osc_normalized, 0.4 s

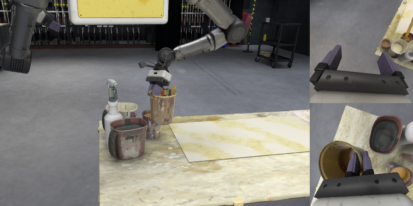R 102 -167 298, -37 44 -82, 88 45 -16, 12. L 550 207 565, 40 -77 -50, -90 -24 -36, 94. Base. Camera -917 187 665, 88 -31 -35, -33 -94 2

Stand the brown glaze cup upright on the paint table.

[-0.521, 0.051, -0.283, 0.003, 0.006, 0.206, 0.97, 0.000, 0.000, 0.000, 0.000, 0.000, 0.000, -1.00, 0.000, 0.000, 0.000]
